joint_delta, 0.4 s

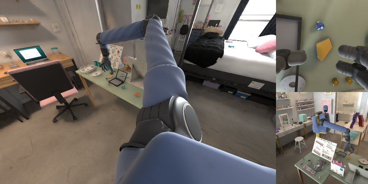R joints -44 117 28 80 -64 14 112, 777 -807 891, 19 -11 -97, 97 -15 21, 49, tips 0 -37 160, 15 35 162, -15 35 162. Torso joints 549. Base. Head -66 39. Camera 90 -87 1375, 32 -71 -64, -91 -41 0

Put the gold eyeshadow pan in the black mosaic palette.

R380576499327470667651501t500500501i500500500m500500500 B500500500
